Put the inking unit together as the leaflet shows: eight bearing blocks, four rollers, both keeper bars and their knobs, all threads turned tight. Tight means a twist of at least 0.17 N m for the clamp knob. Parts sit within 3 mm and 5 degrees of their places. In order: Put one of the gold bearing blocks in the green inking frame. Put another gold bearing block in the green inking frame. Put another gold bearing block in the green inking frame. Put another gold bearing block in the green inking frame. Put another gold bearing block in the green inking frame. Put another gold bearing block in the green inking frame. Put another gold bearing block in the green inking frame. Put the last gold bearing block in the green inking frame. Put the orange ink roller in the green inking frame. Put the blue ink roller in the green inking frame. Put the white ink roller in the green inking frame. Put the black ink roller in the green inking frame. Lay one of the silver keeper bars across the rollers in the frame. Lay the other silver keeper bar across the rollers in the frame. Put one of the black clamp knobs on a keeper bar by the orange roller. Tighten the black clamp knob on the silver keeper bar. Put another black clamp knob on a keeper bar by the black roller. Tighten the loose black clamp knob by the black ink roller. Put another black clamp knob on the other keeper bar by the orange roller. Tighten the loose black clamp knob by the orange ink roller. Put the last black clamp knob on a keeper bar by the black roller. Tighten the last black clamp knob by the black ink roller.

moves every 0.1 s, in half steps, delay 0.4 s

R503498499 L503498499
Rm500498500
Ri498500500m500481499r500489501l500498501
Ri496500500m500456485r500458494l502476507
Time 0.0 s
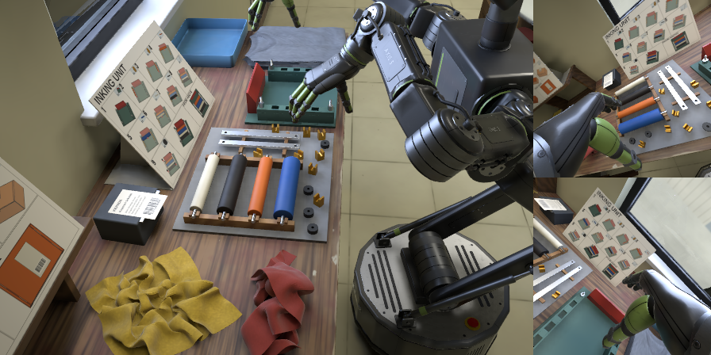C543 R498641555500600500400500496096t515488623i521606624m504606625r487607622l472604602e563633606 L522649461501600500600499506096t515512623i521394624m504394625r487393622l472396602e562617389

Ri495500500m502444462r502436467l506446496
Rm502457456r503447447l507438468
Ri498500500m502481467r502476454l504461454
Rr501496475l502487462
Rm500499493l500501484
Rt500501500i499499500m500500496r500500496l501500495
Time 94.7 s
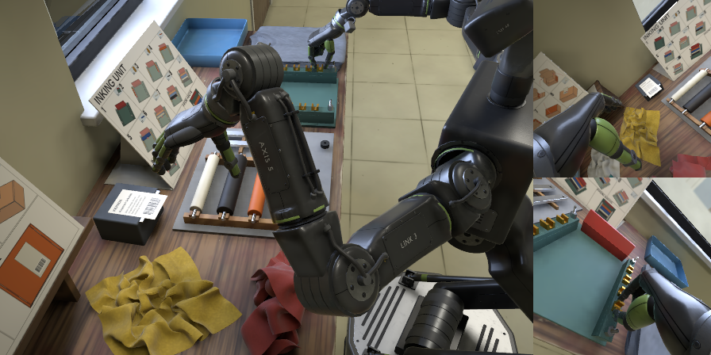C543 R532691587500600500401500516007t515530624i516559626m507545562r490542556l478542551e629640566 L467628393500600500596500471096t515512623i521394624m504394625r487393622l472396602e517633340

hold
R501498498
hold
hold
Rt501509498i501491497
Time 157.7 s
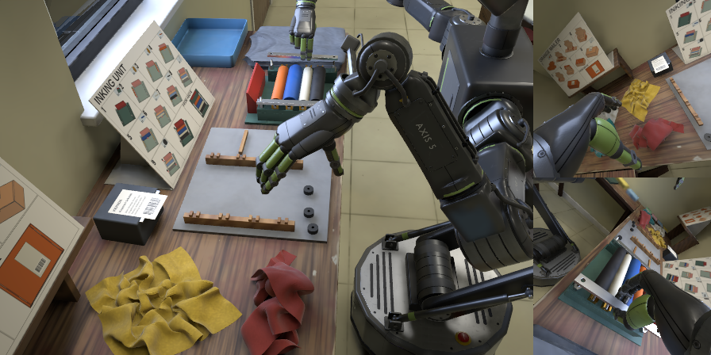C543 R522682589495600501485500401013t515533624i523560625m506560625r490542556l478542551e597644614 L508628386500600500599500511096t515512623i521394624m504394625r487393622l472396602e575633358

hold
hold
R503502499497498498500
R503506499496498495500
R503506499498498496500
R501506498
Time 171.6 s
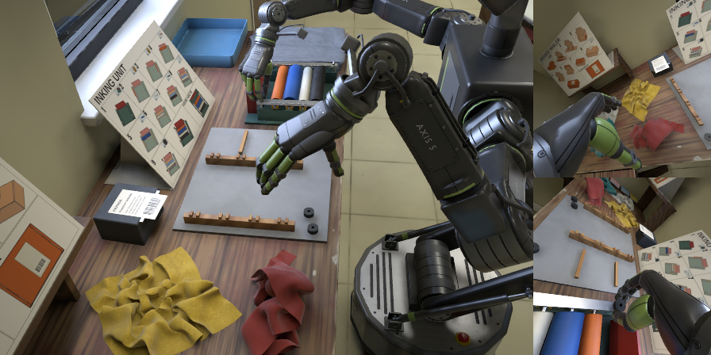C543 R486685538499600500435499424016t515529624i523560626m506562626r490543556l478541551e567635594 L508628386500600500599500512096t515512623i521394624m504394625r487393622l472396602e575633358

R503500502500584500500
R502500501500590500500
R502500501501598498500
R502500501501606498500
R502500501501610498500e448486414
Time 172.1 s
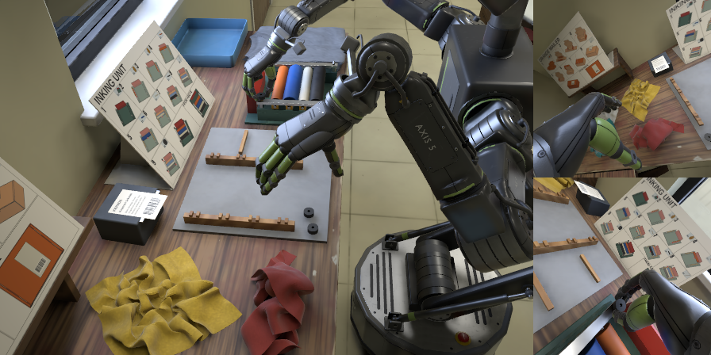C543 R485685538499600499401499486016t515530624i523560626m506562626r490543556l478541551e567624591 L507628386500600500599500511096t515512623i521394624m504394625r487393622l472396602e575633358

R502500501501612498500
R502500501501612498500e449508404
R502500501501608498500
R503498499501574498500
R503500499501532498500
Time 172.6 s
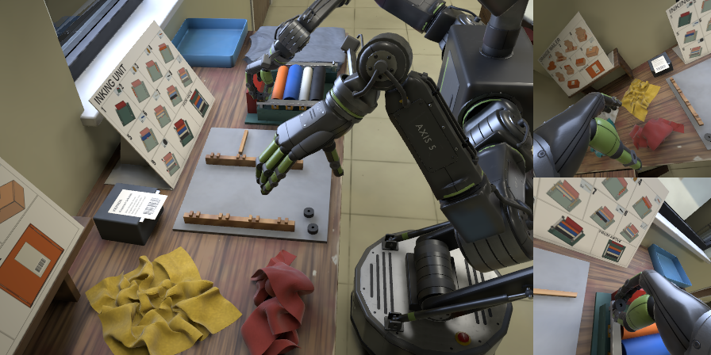C543 R485685538499600499424500564016t515529624i523560626m506562626r490543556l478541551e558620577 L507628386500600500599500511096t515512623i521394624m504394625r487393622l472396602e575633358

hold
hold
R503498499500496500500t503515496i499491497m500492496
R503498499500486500500t501506499i500496499m500497499
R503498499500454500500t500499500i500501500m500501500e516484532
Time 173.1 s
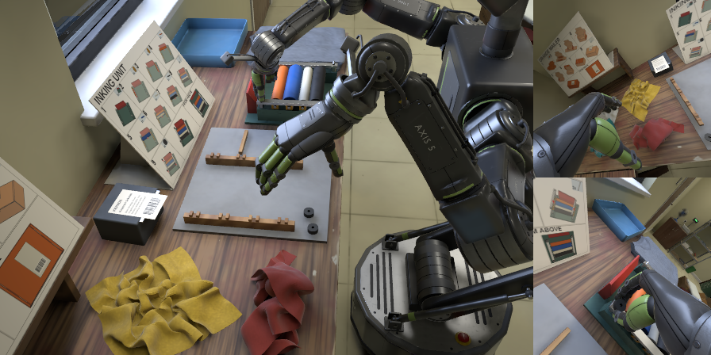C543 R485685538499600500488500599016t514529624i523560626m506562626r490543556l478541551e549624559 L507628386500600500599500511096t515512623i521394624m504394625r487393622l472396602e575633358

R503498499500422500500t499497500i499503500m500503500
R504500500500404500500t499495500i499505500m500505500e539482576
R504500500500398500500t500492500i500510500m500508500r500498504l500499502
R504498500500394500500t500497500i500509499m500507500r500499504l501498505
R503496502500394500500t501499500i501505499m500503500r500498507l500499504e551512580
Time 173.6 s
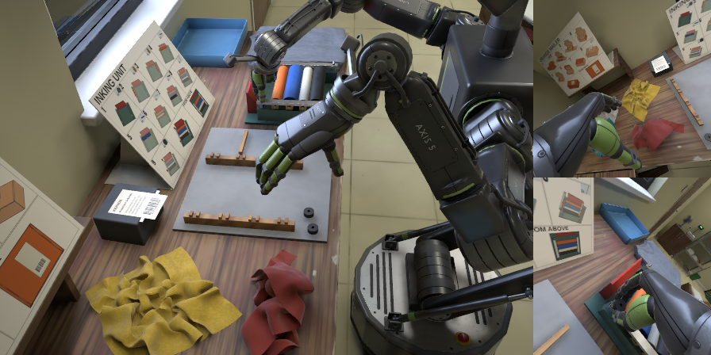C543 R485685538499600500465499594019t515528624i524562626m506563626r490543556l478541551e552621566 L507628386500600500599500511096t515512623i521394624m504394625r487393622l472396602e575633358

R502498504499398502500i500500499r500500504
R502496504499402502500r500500503l500500502
R501498503500412500500r500500502
R500498504500420500500r500500502
R501498503497424501500r500500502l500500502
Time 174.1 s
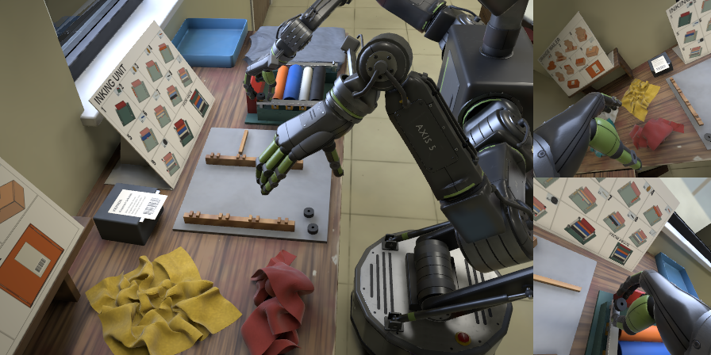C543 R486685538499600501403499525033t515523624i523572625m506571626r490541561l478540555e564623587 L507628386500600500599500511096t515512623i521394624m504394625r487393622l472396602e575633358

R501496503499424502500r500500502
R501496503500424500500e486564501
R501498503500420500500r500499501l501500501e473580487
R502500504500412500500e458582469
R502500504502402501500
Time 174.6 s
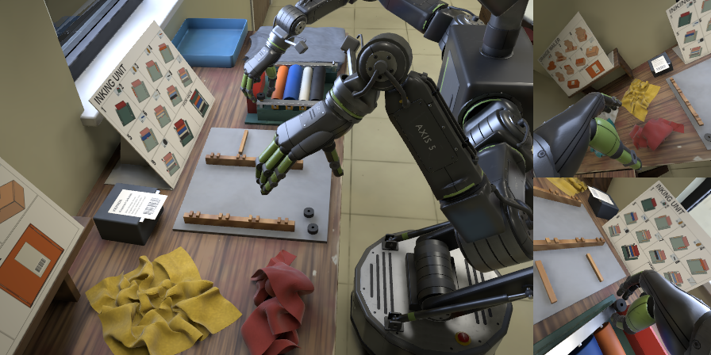C543 R486686538499600500410499456032t515523624i523570625m506570626r490541564l478540557e568631595 L507628386500600500599500511096t515512623i521394624m504394625r487393622l472396602e575633358

R502498504502396501500l500499501
R502502501500404500500
R503496499500442500500
R503496499502480501500
hold
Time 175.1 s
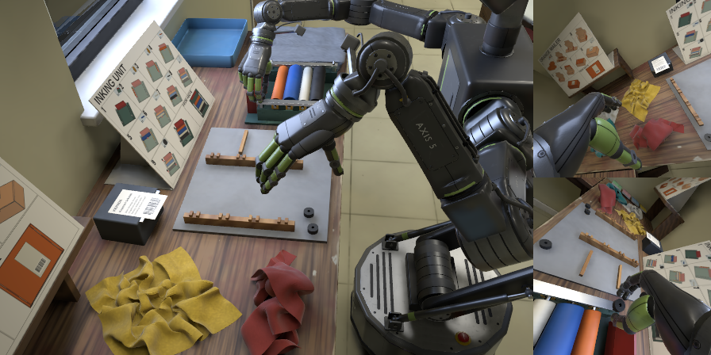C543 R486686539499600500477500403032t515523624i523570625m506570626r490540566l479540559e556648584 L507628386500600500599500512096t515512623i521394624m504394625r487393622l472396602e575632357

hold
Rt500505500i500496500m500494499
R502498501500504500500
R502498501500508500500t500505500m500494500
R502498504500514500500t500504500i500496500m500495500
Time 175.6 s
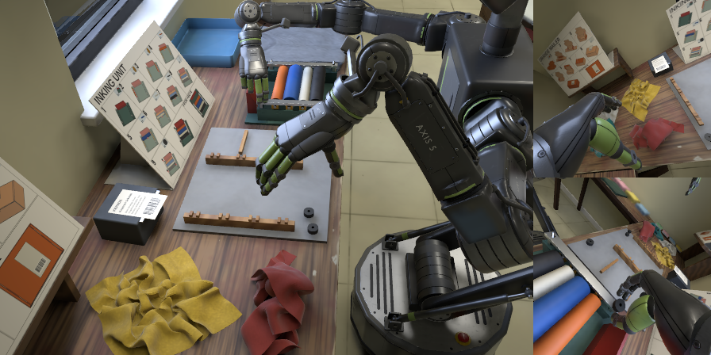C543 R486686538499600499513500401032t515523624i523570625m506570626r490540566l478539560e551648576 L508628386500600500599500511096t515512623i521394624m504394625r487393622l472396602e575632358

R502498504500538500500t500499500m500496500
R503498502500566500500i500496500m500499500
R503498502499584502500i500496501e555502573
R503498502499594502500i500496500
R502498501497594501500t501506499i500499499m500496499l501500499
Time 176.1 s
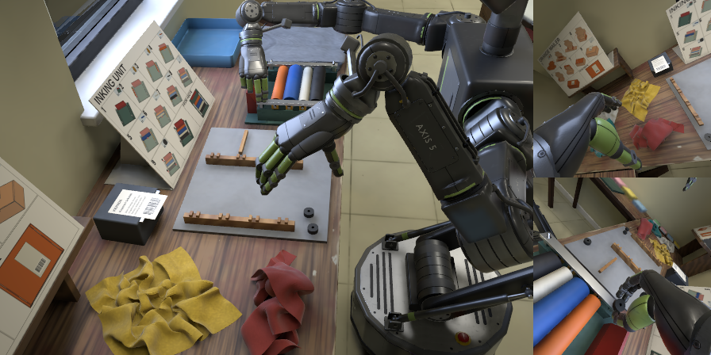C543 R486686538499600500507500400022t515528625i523566625m506564625r490540566l478539560e552648578 L507628386500600500599500511096t515512623i521394624m504394625r487393622l472396602e575632357

R501498503497590501500t501512497i499497498m499493497r500500498l501501498e532470532
R501498503499588502500t502518495i499495497m499490496r500500497l501500497
R502498501499586502500i499493498l501500497e509480508
R502496501497586501500t501515496r500500497l501500497
R502496501497592501500r500500497
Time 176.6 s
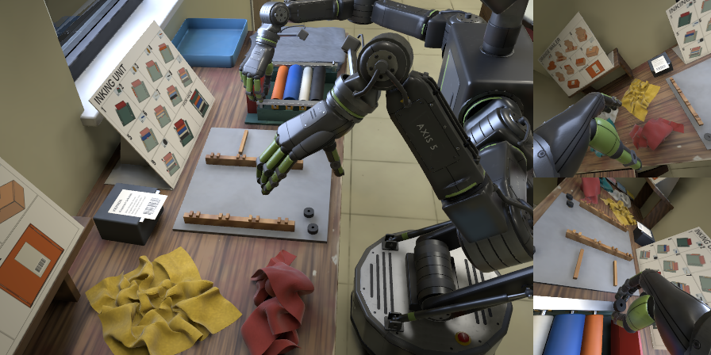C543 R486686538500600500431500427019t515528624i524562625m507563626r490540566l479539559e566645595 L508628386500600500599500512096t515512623i521394624m504394625r487393622l472396602e575632358

R502496501500600500500l500500498
R502496501500604500500t500514496r500500497l500500498
R501496503500606500500e449484436
R501496503498608499500m500490496r500501497l500501498
R501496503500608500500
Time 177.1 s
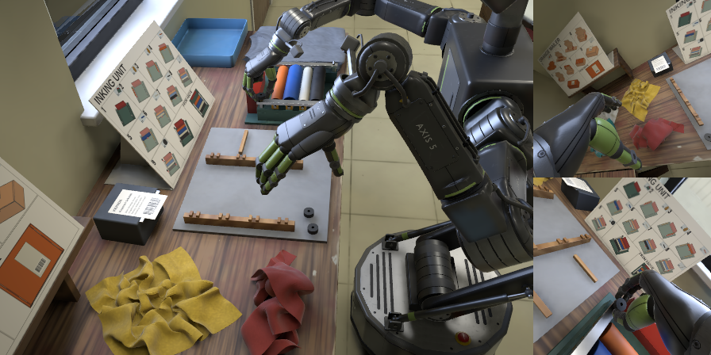C543 R486686538499600500400499492016t516531624i524562625m506563625r490540562l479539555e566641595 L507628386500600500599500511096t515512623i521394624m504394625r487393622l472396602e575632357

R502498501500608500500e454476408
R503498502500606500500r500501498l500501499e462450402
R503496502500576500500e478460427
R503496502500532500500
Rr500501499l500501499
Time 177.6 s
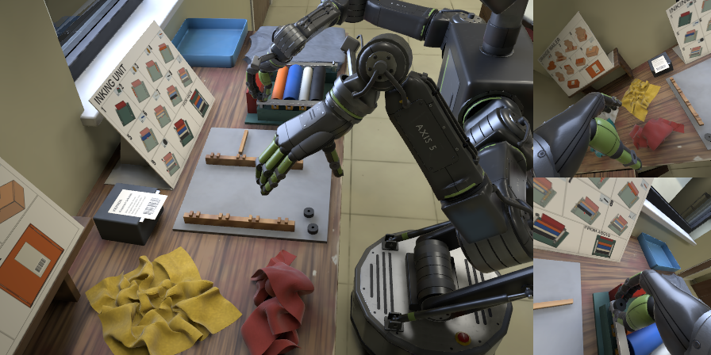C543 R485686538499600500446500584017t515530624i524561625m506562625r490541558l479540553e550637572 L507628386500600500599500511096t515512623i521394624m504394625r487393622l472396602e575632358

R503496502500500500500
hold
Rt500514496i499494498m500492497r499501500
R503496502500496500500t500506498i499497499m500496498r500501500
R503496502500492500500t500499500i500501500m500501500r500499500e503488502
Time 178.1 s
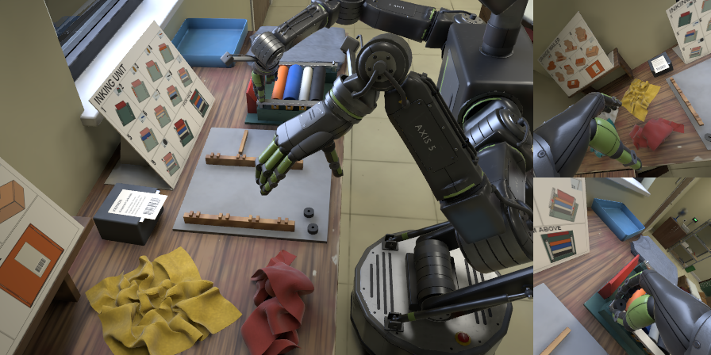C543 R485686538499600500487500599017t515530624i524561625m506562625r490542556l478541551e547632563 L507628386500600500599500511096t515512623i521394624m504394625r487393622l472396602e575632358

R502496501500466500500t500497500i500503500m500502500r500499500e514472520
R502498501500432500500t500496500i500504500m500504500
R503498502500408500500t500494500i500506500m500507500r500499502l501498502
R503498502500398500500t500496500r500499506l501498503
R502498501499394502500i500504500r500499505l501498506
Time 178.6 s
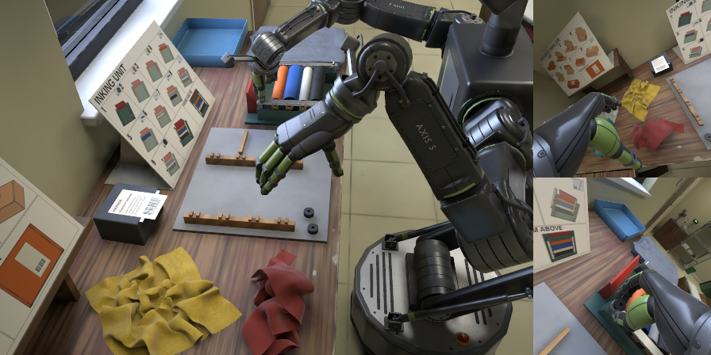C543 R485686538499600500485500599018t515529624i524562625m506563626r490543556l478542551e547631563 L507628386500600500599500511096t515512623i521394624m504394625r487393622l472396602e575632358

R503498499500394500500m500500499
R504498500500396500500r500500502e551518571
R503498502499398502500m500499500r500500502l500500502
R502498504499404502500r500500502l500500502
R501500503500412500500r500500502
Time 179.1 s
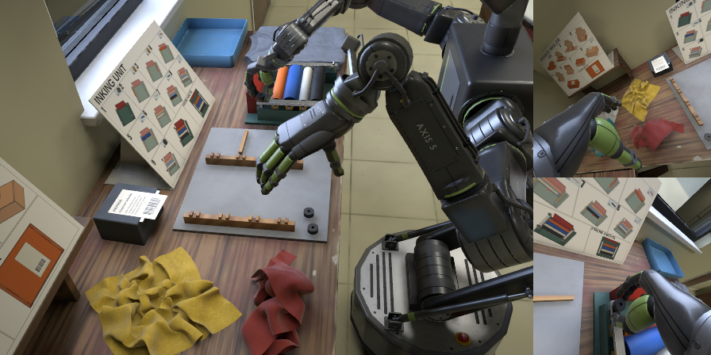C543 R486686538499600500413499549031t515523624i524569625m506571626r490540561l479539555e560630586 L507628386500600500599500511096t515512623i521394624m504394625r487393622l472396602e575632358

R499498502498416499500r500500502l500500502
R501498503498420499500r500500502
R501496503499422502500
R501498503499418502500r500500501e474560481
R502498504500408500500
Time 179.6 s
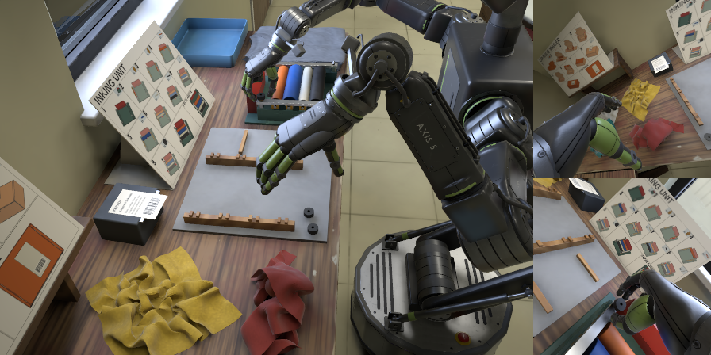C543 R486686538499600501407500463031t515523624i524570625m506570625r490540564l479539559e567636596 L507628386500600500599500511096t515512623i521394624m504394625r487393622l472396602e575632357

R502502504500400500500
R502496501502396501500
R503498499502408501500
R503496499500446500500
R503498502502482501500
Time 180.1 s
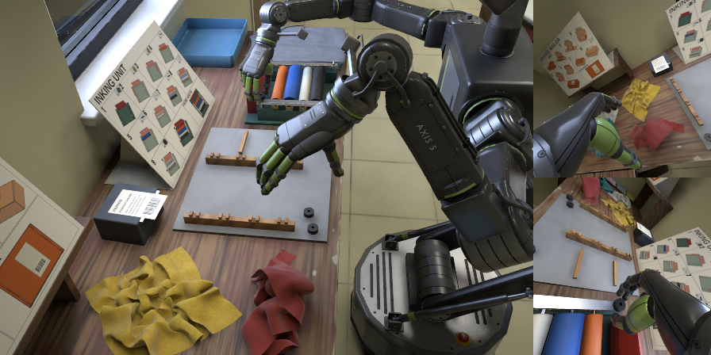C543 R486686539500600500452500412031t515523624i524570625m506570625r490540566l478539560e562647592 L507628386500600500599500511096t515512623i521394624m504394625r487393622l472396602e575633358

hold
hold
R502498501500500500500
R500498500t500502500i500499500m500497500
Rt500504500i500496500m500495500
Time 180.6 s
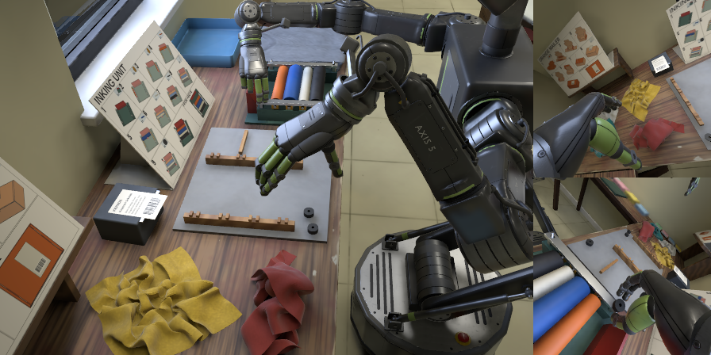C543 R486686538499600499513500401031t515523624i524570625m506570625r490540566l478539560e552648577 L507628386500600500599500511096t515512623i521394624m504394625r487393622l472396602e575632358

R502498501500504500500t500504500m500495500
R502498501500506500500t500504500i500496500m500495500
R502500501500510500500t500504500i500496500m500495500
R502498501500530500500i500496500m500495500
R503498502500558500500t500499500i500496500m500499499
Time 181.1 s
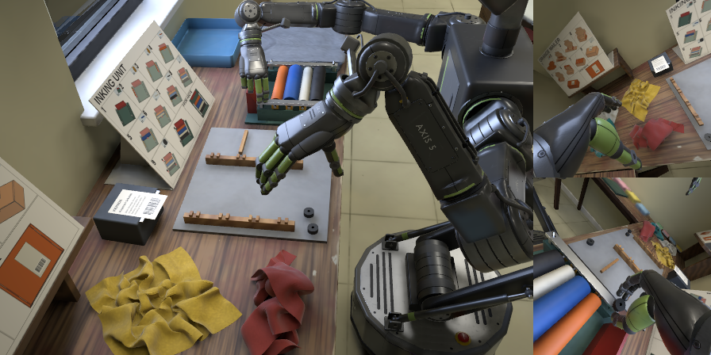C543 R486686538499600500513500401028t515525624i524569625m506567625r490540566l478539560e551648576 L507628386500600500599500511096t515512623i521394624m504394625r487393622l472396602e575632358

R503498502500580500500i500496500m500500499
R503500502499592502500t501505499i500499500m500496499e555492569
R503498502499594502500t501512498i499497499m500492498r500500498l501500498
R502498501497590501500t501518495i498494497m499490496r500500497
R502498501497588501500i498493497m499489495l501500497
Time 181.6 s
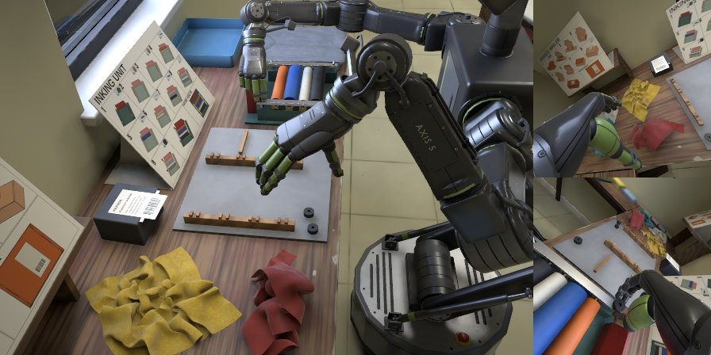C543 R485686538499600500488500401020t515527624i524563625m506562626r490540566l478539560e556649583 L507628386500600500599500511096t515512623i521394624m504394625r487393622l472396602e575632358

R502498501499588502500t502517495i499492498m499488496r500500497l501500497
R502498501499586502500i499492498m500489496r500500497
R502498501497590501500l500500498
R502498501498596499500r500500497l500500498
R502498501498602499500
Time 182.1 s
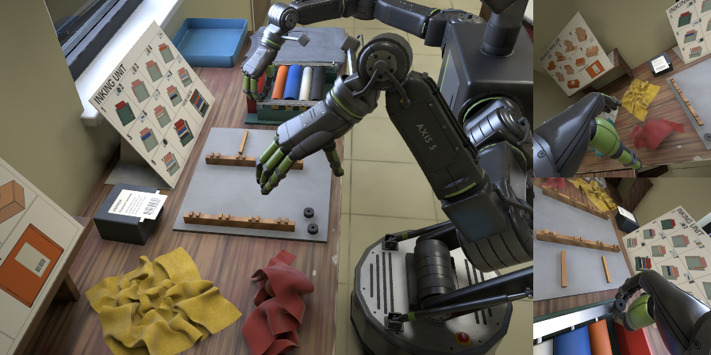C543 R486686538499600500419500442016t515530624i523562625m506562626r490540563l479539558e567645596 L507628386500600500599500511096t515512623i521394624m504394625r487393622l472396602e575632358

R500498500500606500500r500501497l500501498
R500498500500608500500e443486423
R502498501498610499500
R502498501498608499500i499493498r499501498l500501498e447486407
R503500499499608497500e458464402
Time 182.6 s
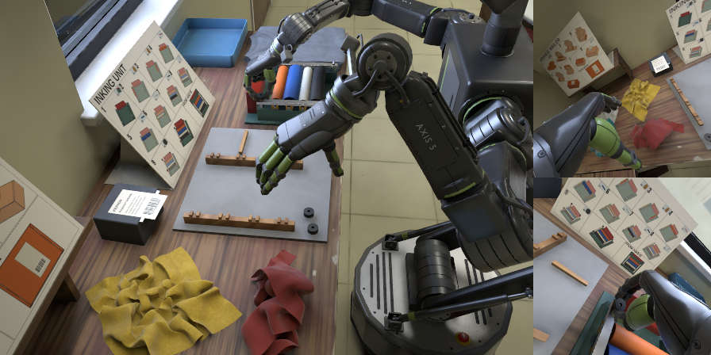C543 R486686538499600500403499524016t515530624i524561625m506562626r490540559l479539554e562640590 L507628386500600500599500511096t515512623i521394624m504394625r487393622l472396602e575632358

R503498499501588498500e469456410
R503498499501548498500i499494498r500502499l500501499
hold
hold
Rt502514496i499495498
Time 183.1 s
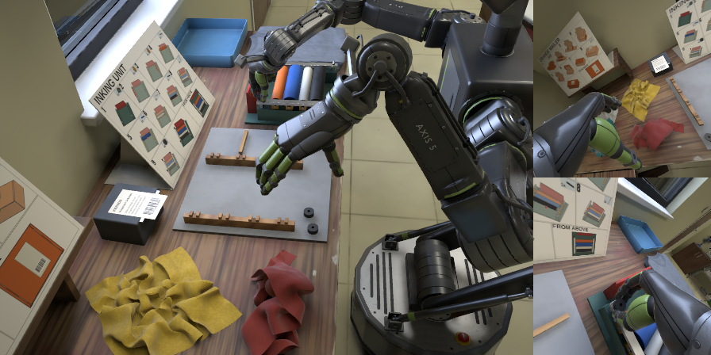C543 R485686538498600499467500594016t515530624i524561625m506561626r490542557l478541552e549635569 L507628386500600500599500511096t515512623i521394624m504394625r487393622l472396602e575632358

Rt501512497i499496499m499491496
hold
R501498498
Rt501514496i499494498m500490496
Rt501516495i499493497m500488495
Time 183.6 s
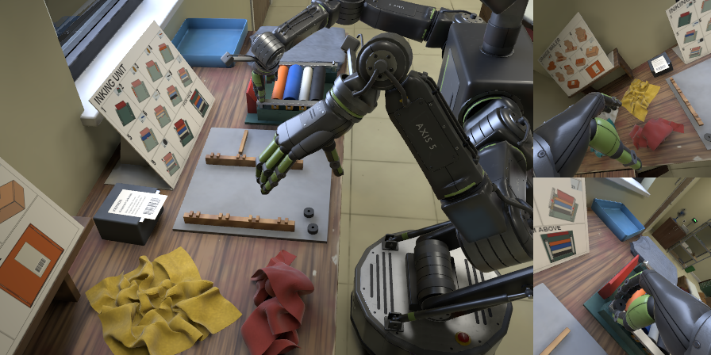C543 R485686538499600500487499599016t515530624i524561625m506562626r490543556l478542551e547632563 L507628386500600500599500511096t515512623i521394624m504394625r487393622l472396602e575632358

R503500499
hold
Rt501513497i499495499m500490496
R501498498500496500500t500505499i499498500m500496499e503492499
R501498498500488500500t500499500i500501500m500501500e505484503
R501500498500460500500t500497500i500503500m500503500e515474525
R503500499498426499500t500495500i500504500m500504500
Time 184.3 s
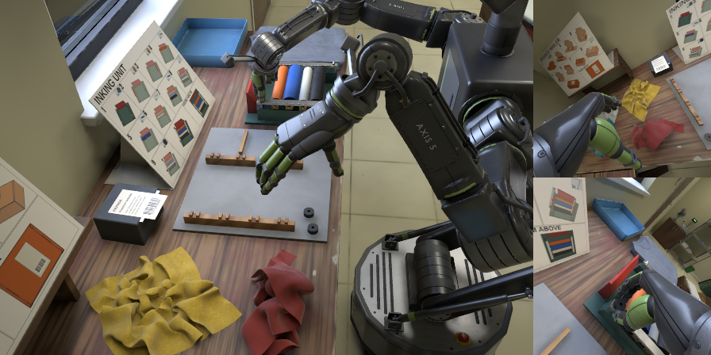C543 R485686538499600500487499599016t515530624i524562625m506562626r490543556l478542551e547632563 L507628386500600500599500511096t515512623i521394624m504394625r487393622l472396602e575632358

R504500500498406499500t500493500i500507500m500508499r500499502l500499501
R503498502499398502500t500496500r500498506l501498505
R503498502499394502500i500503500m501504499r500498504l500498504
R503498502500394500500m501500500r500499507l501498506
R503498502500396500500r500499505e550518569
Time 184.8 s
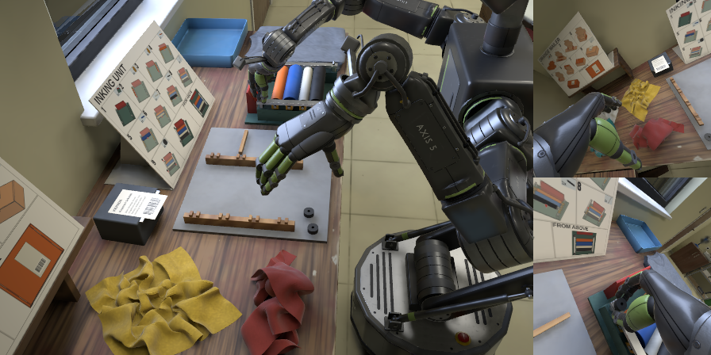C543 R485686538500600500443500582027t515525624i524567625m506568626r490543556l478542551e552628573 L507628386500600500599500511096t515512623i521394624m504394625r487393622l472396602e575632357

R502496504499398502500r500499505l501499504
R502496504499408502500m500499500r500500502
R501498503499416502500r500500501
R501498503499420502500
R500500504500422500500
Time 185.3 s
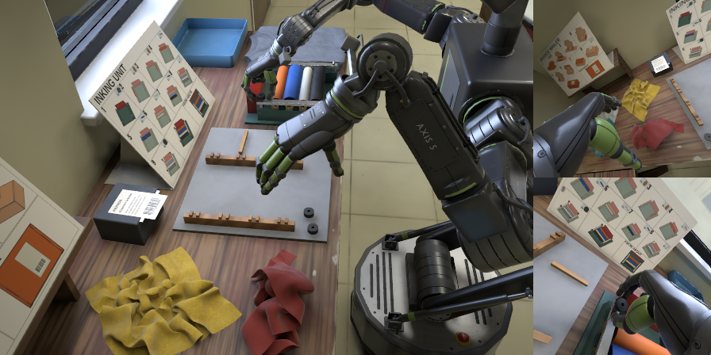C543 R486686538500600501400500499032t515523624i524570625m507571626r490540565l479539558e565632592 L507628386500600500599500511096t515512623i521394624m504394625r487393622l472396602e575632357

R501498503500422500500
R501496503500418500500e471564479
R502498504500408500500
R504504505500400500500
R502500501502396501500
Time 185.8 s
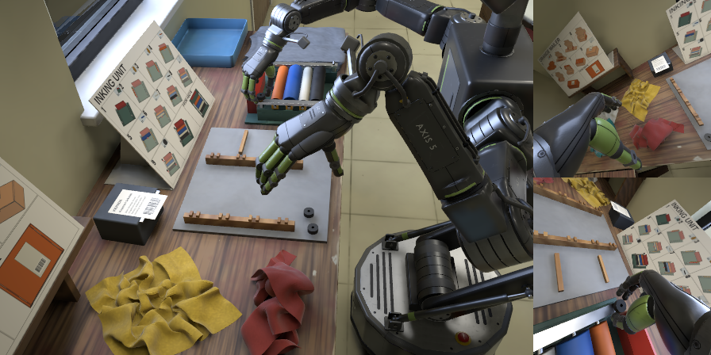C543 R485686538499600500427500431031t515523624i524570625m507570626r490540566l479539559e566640595 L507628386500600500599500511096t515512623i521394624m504394625r487393622l472396602e575632358

R502498501502410501500
R503494499500448500500
hold
hold
hold
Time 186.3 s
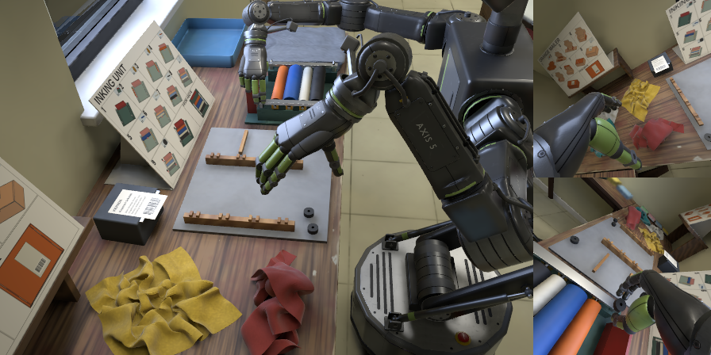C543 R486686538499600500499500400031t515523624i524570625m507570626r490540566l479539559e555649583 L507628386500600500599500511096t515512623i521394624m504394625r487393622l472396602e576632357

hold
hold
R499500502
hold
hold
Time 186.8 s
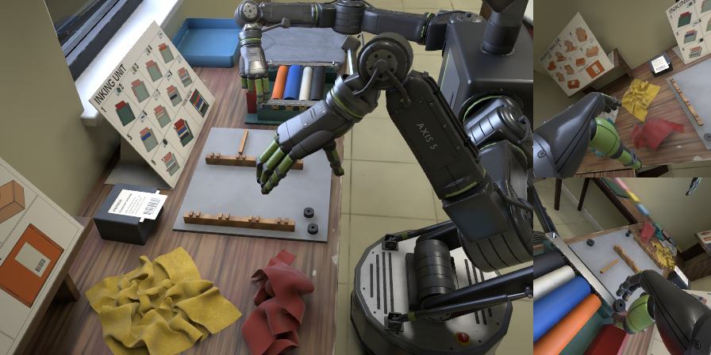C543 R486686538499600499513500401031t515523624i524570625m507570626r490540566l479539559e551648576 L508628386500600500599500511096t515512623i521394624m504394625r487393622l472396602e576632357

hold
R504498505501502503500t500505500i500495500m500494500
R504498505501504503500
R505498503500506500500t500505500i500495500m500494500
R503498502498514499500t500504500i500495500m500494500
R502498501500540500500t500504500i500495500m500499500
